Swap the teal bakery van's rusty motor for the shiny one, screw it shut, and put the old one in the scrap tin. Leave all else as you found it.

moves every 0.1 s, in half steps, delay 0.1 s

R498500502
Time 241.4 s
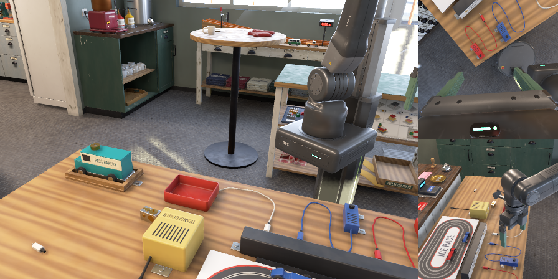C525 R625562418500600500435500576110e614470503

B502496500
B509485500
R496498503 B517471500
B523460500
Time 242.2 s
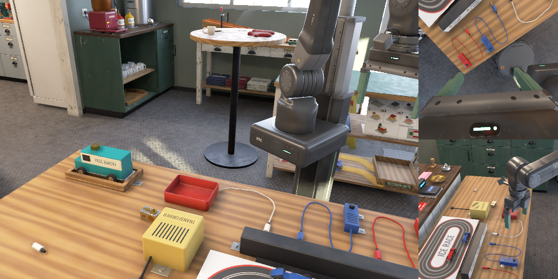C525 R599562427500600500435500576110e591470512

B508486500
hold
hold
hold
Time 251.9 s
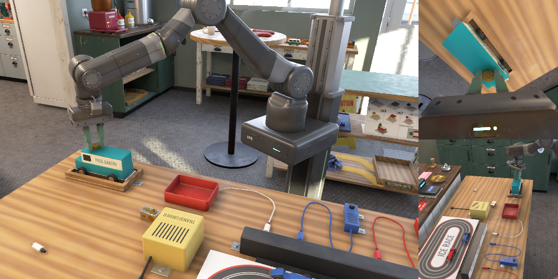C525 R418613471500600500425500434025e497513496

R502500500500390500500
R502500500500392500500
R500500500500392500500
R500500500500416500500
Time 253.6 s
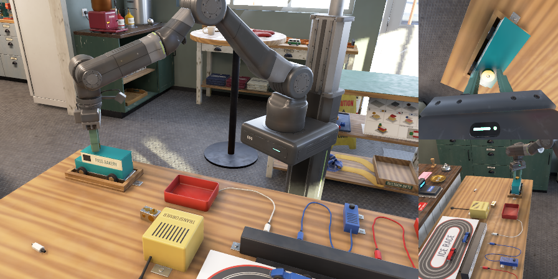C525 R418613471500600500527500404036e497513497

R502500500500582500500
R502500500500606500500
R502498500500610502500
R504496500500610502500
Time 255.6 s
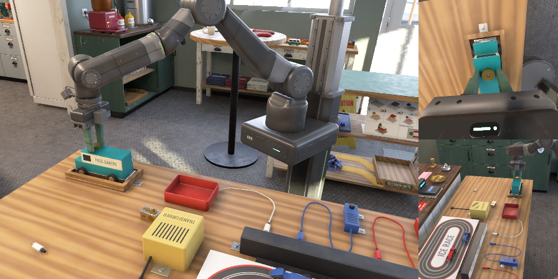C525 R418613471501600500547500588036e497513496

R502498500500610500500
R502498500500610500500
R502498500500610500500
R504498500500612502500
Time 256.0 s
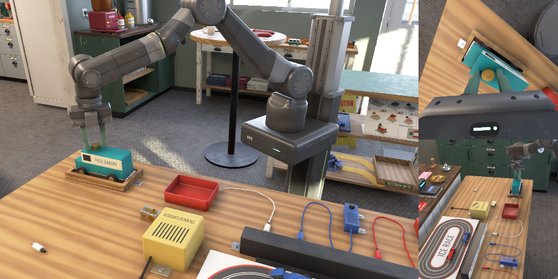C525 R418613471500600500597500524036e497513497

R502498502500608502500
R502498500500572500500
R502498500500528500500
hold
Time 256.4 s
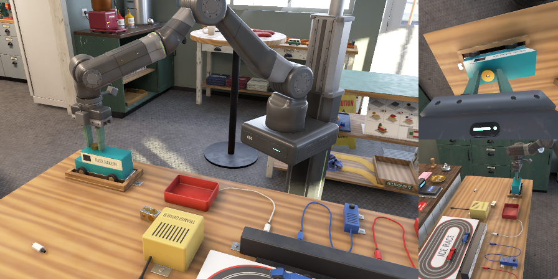C525 R418613471500600500588500453036e497513497

R502498500
R502498500500500500484
hold
hold
hold
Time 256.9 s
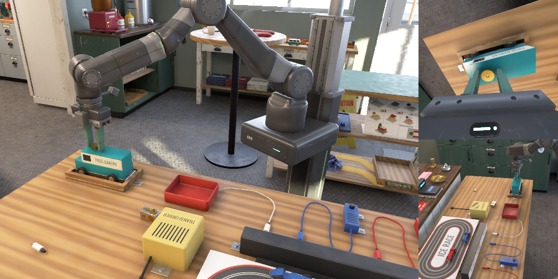C525 R418613471500600500587500451036e497513497

hold
hold
R504498500500496500500
R502500500498462500494
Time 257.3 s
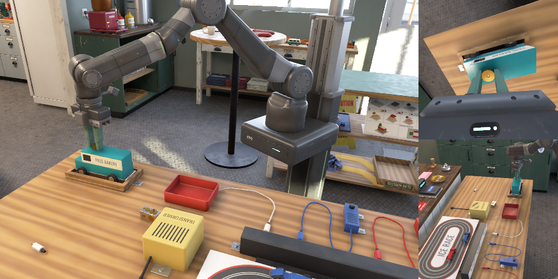C525 R417613472500600500587500451025e497513497

R502502500498418500500
R502502500500394500500
R502502500500390500500
R502502500500390500500
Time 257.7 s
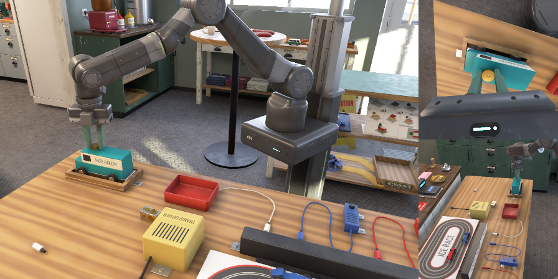C525 R417613471500600500599500511025e497513497

R502502500500388500500
R502502500500388500500
R502502500500388500500
R502502500500388500500
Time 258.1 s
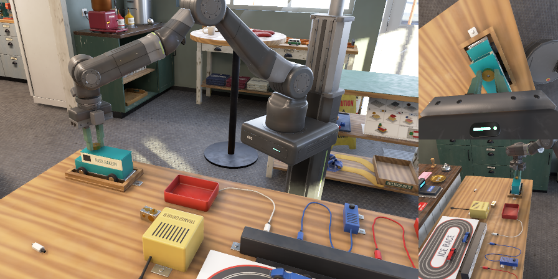C525 R417613471501600500558500582025e497513497

R502502500500390500500
R502502500500390500500
R502502500500388500500
R502502500500388500500
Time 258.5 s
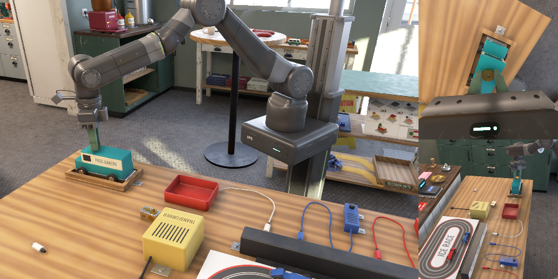C525 R417613471501600500477500597025e497513496

R502502500500390500500
R502502500500390500500
R502502500500388500500
R502502500500388500500
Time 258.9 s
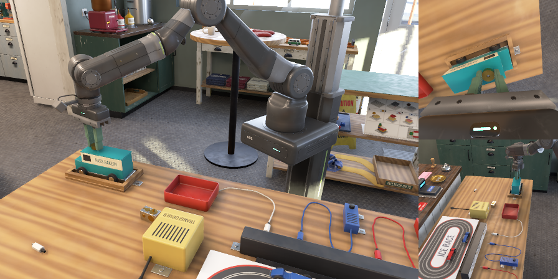C525 R417613471500600501412500547025e497513496

R502502500500388500500
R502500500500388500500
R502500500500390500500
R502500500500390500500
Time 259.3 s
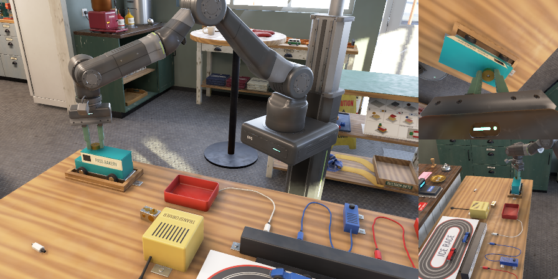C525 R417613471500600501406500465025e497513496

R502500500500388500500
R502500500500388500500
R502500500500390500500
R502500500500390500500
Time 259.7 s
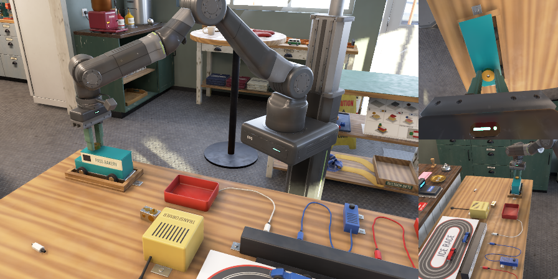C525 R417613471500600500464500407025e497513496

R502500500500392500500
R502500500500426500500
R502500500500472500500
hold
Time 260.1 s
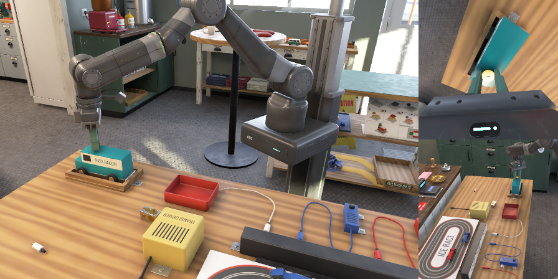C525 R417613471500600500527500404025e497513497

R502500500500500500500
hold
R502500500500500500511
hold
R502500500500502500500
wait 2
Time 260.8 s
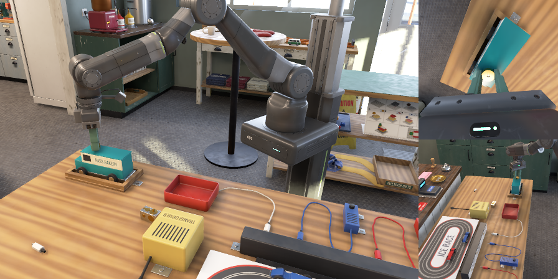C525 R417613471500600500528500404025e497513497

hold
R502498500500504500500
R502498500500538500500
R502498500500582500500
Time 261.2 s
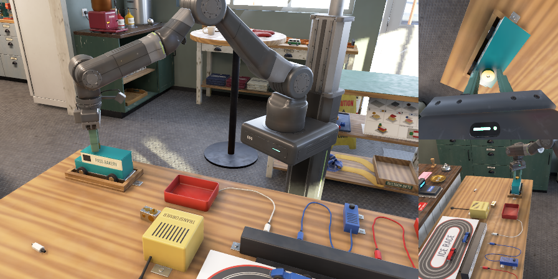C525 R417613471500600500527500404036e497513497

R502498500500604500500
R502498500500610500500
R502496500500610500500
R504496500500610500500
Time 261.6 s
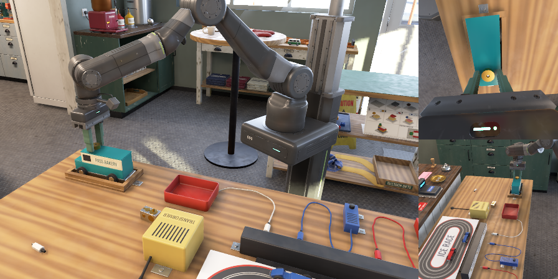C525 R417613471500600500457500410036e497513496

R504498502500612500500
R502498500500612500500
R502498500500610500500
R502498500500610500500
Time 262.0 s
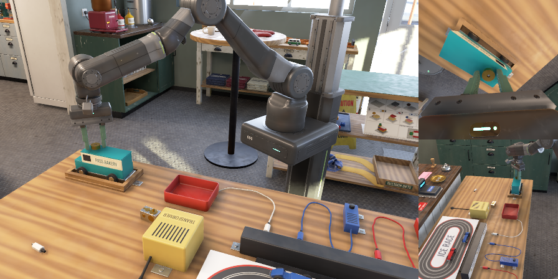C525 R417613471500600500404500473036e497513497

R502498500500610500500
R502498500500610500500
R502498500500610500500
R502498500500610500500
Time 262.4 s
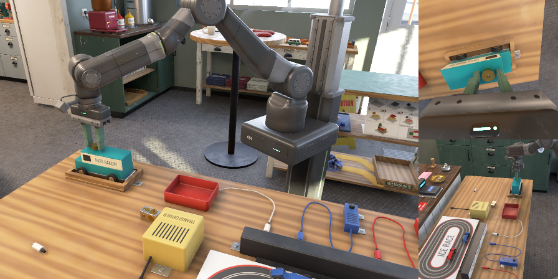C525 R417613471500600500416500554036e497513497

R504498500500610500500
R504498500500610500500
R502498500500612500500
R502500500500612500500
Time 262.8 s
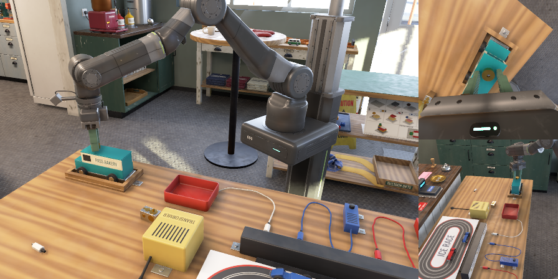C525 R418613471500600500484500599036e497513497

R502500500500610500500
R502498500500610500500
R502498500498610500500
R502498500498610500500
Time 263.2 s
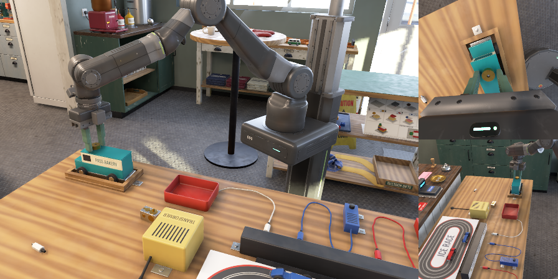C525 R417613471500600500564500577036e497513496

R502498502500610500500
R502498500502610500500
R502498500500610500500
R502498500500608502500
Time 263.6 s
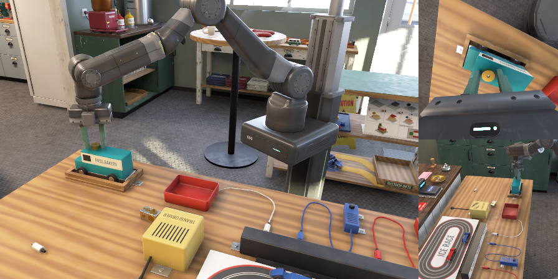C525 R417613471500600500600500504036e497513497

R502498500500574502500
R502498498500528500500
R502498500
hold
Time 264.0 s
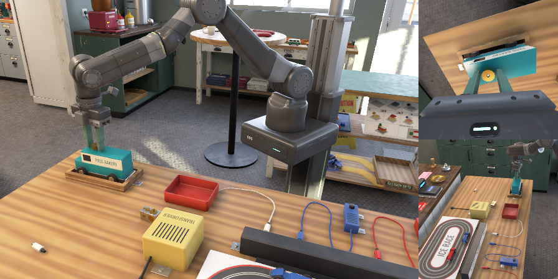C525 R417613471500600500588500452036e497513497

R504498500500500500484
hold
R502498500
hold
hold
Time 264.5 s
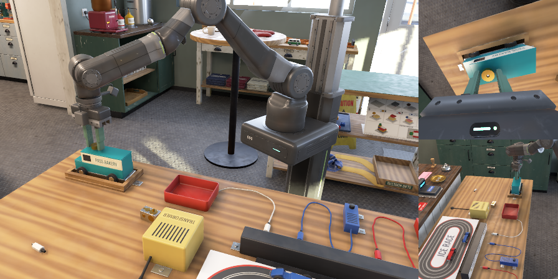C525 R417613471500600500587500452026e497513497

hold
R502498500500496500500
R504500500500462500494
R504500502500418500500
R504500502500396500500
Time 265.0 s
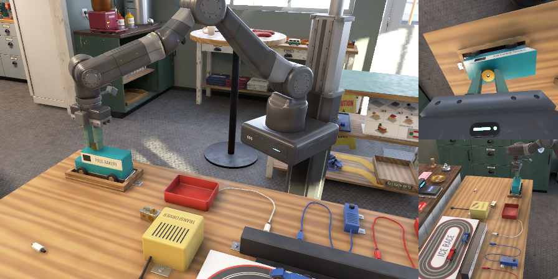C525 R417613471500600500593500463025e497513497

R504500500500390500500
R502500500500390500500
R502500500500390500500
R502500500500388500500
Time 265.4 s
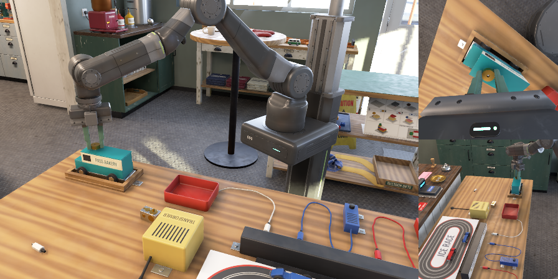C525 R417613471500600500591500542025e497513497

R502500500500388500500
R502500500500390500500
R502500500500390500500
R502500500500390500500
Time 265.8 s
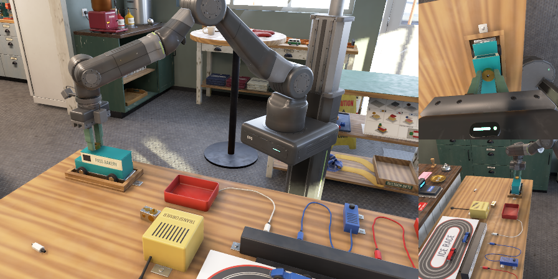C525 R417613471500600500528500596025e497513497

R502500500500390500500
R502500500500390500500
R502500500500388500500
R502500500500388500500
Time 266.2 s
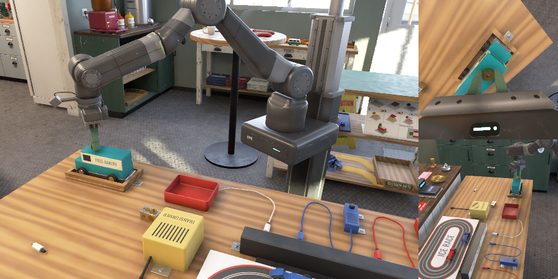C525 R417613472500600500448500585025e497513497

R502500500500390500500
R502500500500390500500
R502500500500390500500
R502500500500390500500
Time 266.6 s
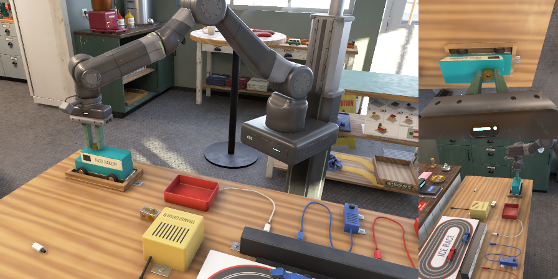C525 R417612472500600500401500517025e497513497

R504500500500390500500
R504500500500390500500
R504500500500388500500
R504500500500388500500
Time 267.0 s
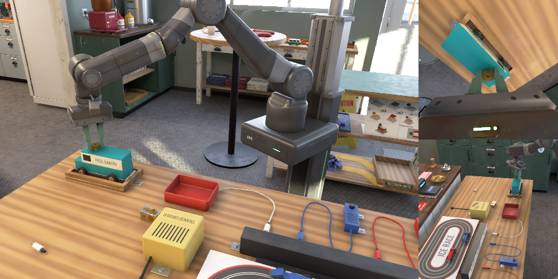C525 R417612472500600500422500438025e497513497

R504500500500390500500
R504500500500390500500
R504500500500392500500
R504500500500428500500
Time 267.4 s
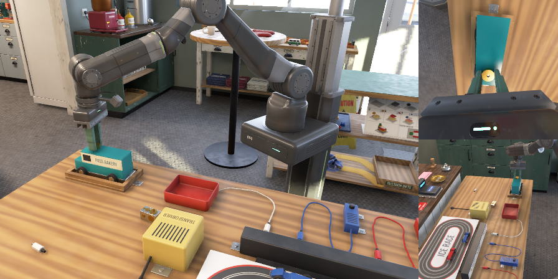C525 R417612472500600500495500400025e497512497

R504500500500472500500
hold
hold
R504500500500500500511
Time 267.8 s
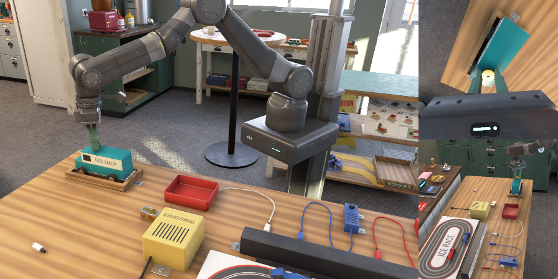C525 R417612471500600500528500404025e497512497

hold
hold
hold
R502498500500504500500
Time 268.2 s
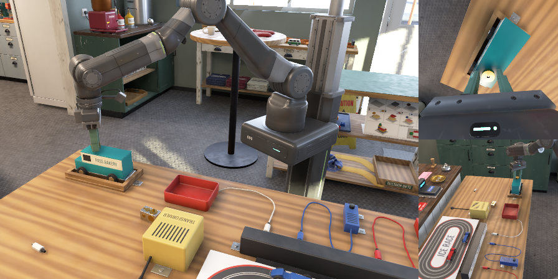C525 R418613472500600500528500404036e497512497

R502496500500540500500
R502496500500584500500
R502496500500604500500
R502498500500610500500
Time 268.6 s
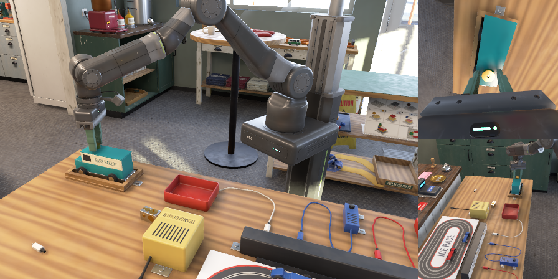C525 R418612472500600500486500401036e497512497

R502498500500610500500
R502498500500610500500
R502498500500610500500
R502498500500610500500
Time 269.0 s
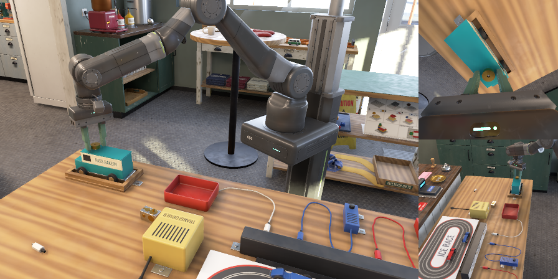C525 R418612471500600500417500444036e497512497

R502498500500612500500
R502498500500612500500
R502498500500610500500
R504498500500610500500
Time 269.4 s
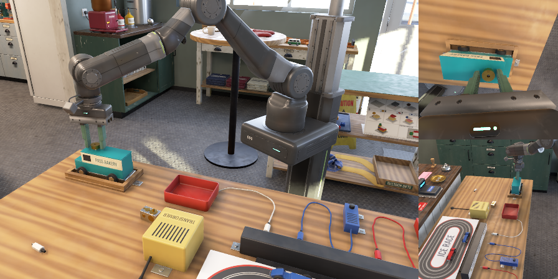C525 R417612471500600500403500526036e497513497

R504498500500610500500
R502498500500610500500
R502498500500610500500
R502498502500610500500
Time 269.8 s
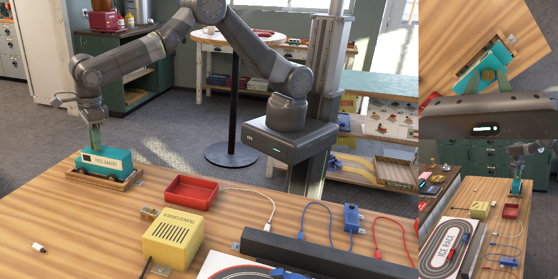C525 R418612471500600500455500589036e497512497

R502498502500610500500
R502498500500612500500
R502498500498612500500
R502498500498610500500
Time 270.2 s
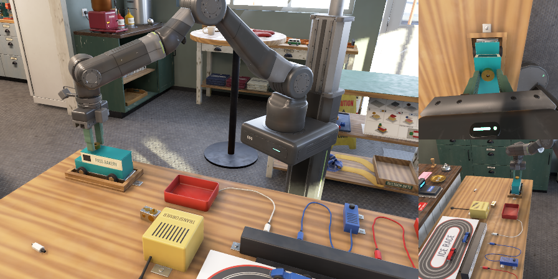C525 R418612472500600500537500593036e497513497

R502498500500610500500
R502498500500610500500
R502498500500610500500
R502498500500610500500
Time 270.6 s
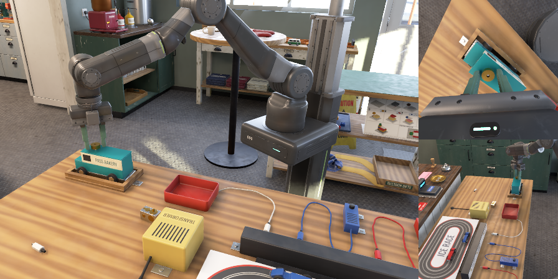C525 R417612472500600500594500534036e497513497

R502498500500610500500
R504498500500608500500
R504498500500574500500
hold
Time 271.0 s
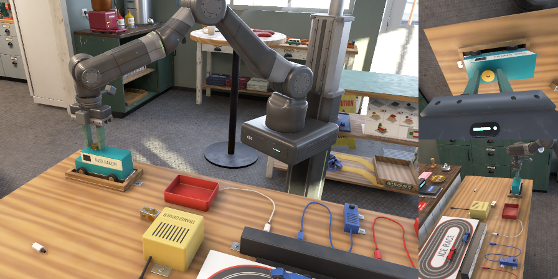C525 R418612472500600500590500456036e497512497

R502498500500504502500
hold
R502498500500500500500
hold
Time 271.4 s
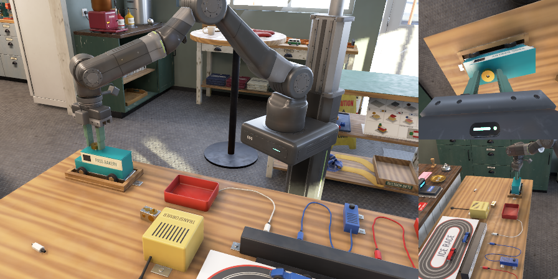C525 R418612472500600500587500451036e497512497

R502498500500500500484
R502498500
hold
hold
hold
